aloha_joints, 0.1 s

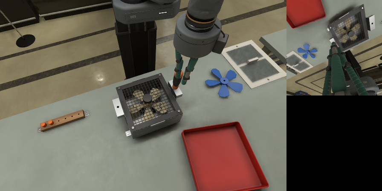R joints -44 45 19 108 -17 63 -43, 507 99 252, 0 0 -100, 42 -91 0, 19. Torso joints 870. Base. Camera 807 -63 687, -50 4 -86, 15 99 -4
[-0.765, 0.793, 0.330, 1.879, -0.300, 1.094, -0.757, 0.15, 0.870, 0.000, 0.000, 0.000]

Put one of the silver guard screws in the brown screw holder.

[-0.796, 0.839, 0.379, 1.798, -0.304, 1.124, -0.287, 0.15, 0.870, 0.000, 0.000, 0.000]
